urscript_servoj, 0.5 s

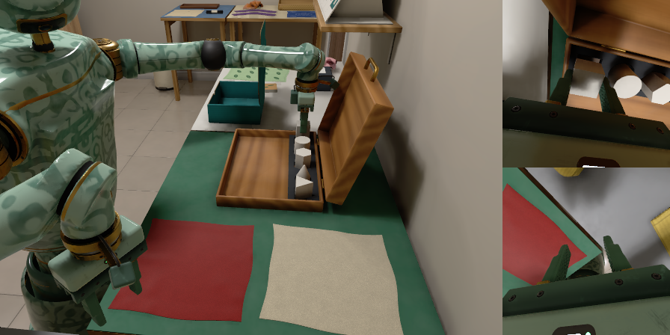R joints 107 86 -83 133 137 -120 118, 378 -366 911, -1 -1 -100, -50 -87 1, 54. L joints 100 33 -82 49 120 -112 52, 675 334 854, 0 0 -100, 0 -100 0, 41. Torso joints 200. Base. Camera 612 -658 1360, -9 82 -56, 100 10 -1
servoj([1.8675, 1.5058, -1.4451, 2.3126, 2.3972, -2.1021, 2.0530]) # right
rq_move(130) # right
servoj([1.7477, 0.5701, -1.4252, 0.8571, 2.0923, -1.9551, 0.9150]) # left
rq_move(159) # left
set_torso([0.200])
set_base([0.000, 0.000, 0.0000])

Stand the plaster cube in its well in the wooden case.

servoj([1.8674, 1.5059, -1.4451, 2.3135, 2.3974, -2.1018, 2.0536]) # right
servoj([1.6962, 0.5700, -1.4205, 0.8629, 2.0432, -1.8915, 0.8856]) # left
rq_move(173) # left
set_base([0.000, 0.000, -0.0005])
